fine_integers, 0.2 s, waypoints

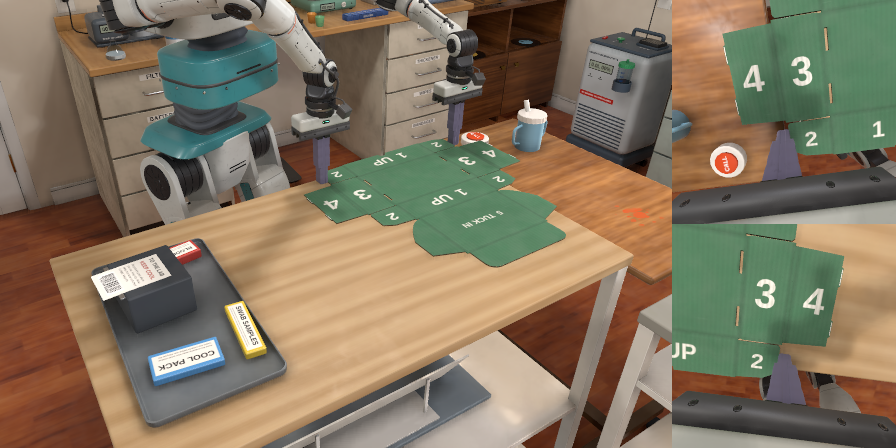R 342 7 12, 0 -1 -100, -38 -93 1, 0. L 497 387 10, 0 1 -100, -37 -93 -1, 0. Base. Camera 1142 -991 695, -51 67 -54, 80 60 -1
34208,735,1208,30717,-6032,-4,0,49661,38669,1014,-30780,5935,-44,0,0,0,0

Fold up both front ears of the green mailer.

34395,1075,1608,30815,-6065,47,23,49609,38365,1514,-30837,5982,-10,5,4,1,0
